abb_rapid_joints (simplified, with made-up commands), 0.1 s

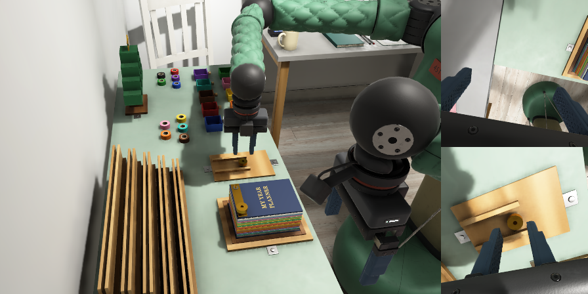R joints 89 28 -89 102 -91 90 -4, 752 5 52, 0 0 -100, -98 21 0, 33. L joints 112 65 -96 99 -79 102 -150, 745 478 257, -1 0 -100, -8 -100 0, 110. Torso joints 526. Camera 1006 752 684, -19 -76 -62, -97 24 1
T_ROB_R: MoveAbsJ [89.3,28.3,-89.1,101.7,-91.0,90.4,-4.5], v10, fine, tool0;
T_ROB_R: g_MoveTo 33.4;
T_ROB_L: MoveAbsJ [111.8,65.4,-96.0,99.0,-79.0,102.1,-150.3], v10, fine, tool0;
T_ROB_L: g_MoveTo 110.0;
Set_torso [526.0];

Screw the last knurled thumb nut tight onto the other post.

T_ROB_R: MoveAbsJ [88.6,28.1,-89.8,101.6,-91.8,89.5,-4.4], v80, fine, tool0;
